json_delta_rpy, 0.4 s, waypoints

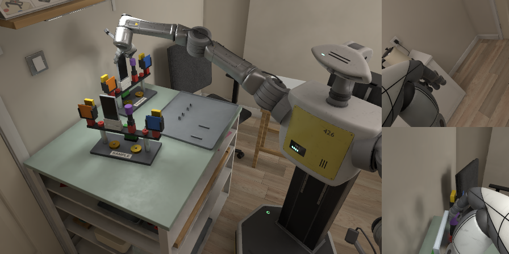R 368 -975 293, 24 -55 -80, -93 -38 -2, 44, tips 12 10 134, 17 91 136, 7 49 67, -11 47 60. L 604 338 233, 0 0 -100, -100 0 0, 104, tips 9 10 133, 25 -112 135, 6 -113 135, -11 -113 131. Base. Camera 917 304 872, -49 -62 -61, -78 62 0

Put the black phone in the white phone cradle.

{"right": {"position": {"x": -0.3, "y": 0.3, "z": -1.8}, "rotation": {"roll": -0.1, "pitch": 0.0, "yaw": 0.1}, "grip": 0.28, "thumb": {"thumb_x": 1.0, "thumb_y": 18.9, "thumb_z": -2.0}, "index": {"index_x": 0.7, "index_y": -19.2, "index_z": -2.3}, "middle": {"middle_x": 0.0, "middle_y": 0.0, "middle_z": -0.1}, "ring": {"ring_x": 0.0, "ring_y": 0.0, "ring_z": -0.1}}, "left": {"position": {"x": -0.6, "y": 0.4, "z": 0.2}, "rotation": {"roll": -0.1, "pitch": -0.1, "yaw": 0.0}}, "base": {"forward": -0.1, "left": -0.1, "turn_left": 0.0}}
